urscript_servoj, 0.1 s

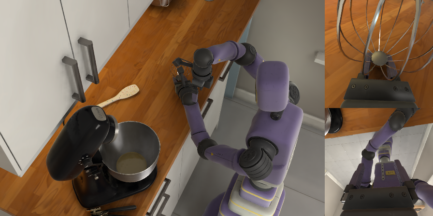R joints 136 2 -83 59 -57 115 -113, 327 26 285, 0 0 -100, 0 -100 0, 68. L joints 54 -9 -49 65 -147 37 -3, 491 -184 24, 58 -73 -38, -78 -62 0, 33. Torso joints 330. Camera 39 930 1534, 25 -51 -82, -90 -44 1
servoj([2.3732, 0.0347, -1.4529, 1.0375, -0.9905, 2.0083, -1.9637]) # right
rq_move(0) # right
servoj([0.9510, -0.1628, -0.8466, 1.1370, -2.5614, 0.6389, -0.0495]) # left
rq_move(132) # left
set_torso([0.330])

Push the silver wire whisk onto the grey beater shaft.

servoj([0.9881, -0.1403, -0.8292, 1.2060, -2.5484, 0.7202, -0.0272]) # left
rq_move(255) # left
